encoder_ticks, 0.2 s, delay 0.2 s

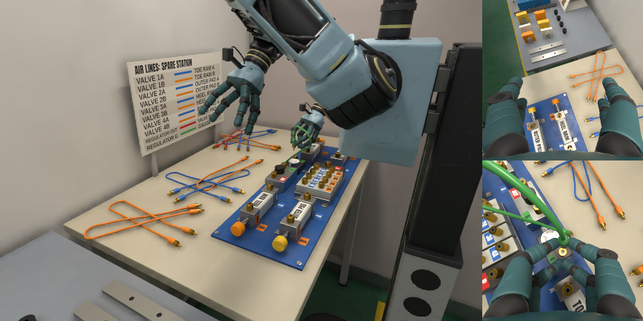R joints 99 111 -126 135 -84 44 -138, 333 -271 102, 31 54 -79, 87 -50 0, 8, tips 19 -11 131, 19 14 131, -19 5 130, -19 -5 130. L joints 142 29 -117 131 -70 102 64, 346 201 314, 22 60 -77, 94 -35 0, 112, tips 19 66 131, 19 -66 131, -19 -66 131, -19 66 131. Torso joints 773. Base. Camera -11 738 495, 47 -79 -40, -86 -50 -2
3176,3312,619,3581,1096,2546,482,8,19,-11,131,19,14,131,-19,5,130,-19,-5,130,3664,2383,714,3540,1247,3209,2777,112,19,66,131,19,-66,131,-19,-66,131,-19,66,131,773,0,0,2048

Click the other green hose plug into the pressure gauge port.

3134,3303,612,3539,1183,2509,386,0,18,4,124,20,-10,118,-19,-15,118,-19,15,118,3665,2384,715,3540,1248,3211,2776,112,19,66,131,19,-66,131,-19,-66,131,-19,66,131,771,0,0,2048
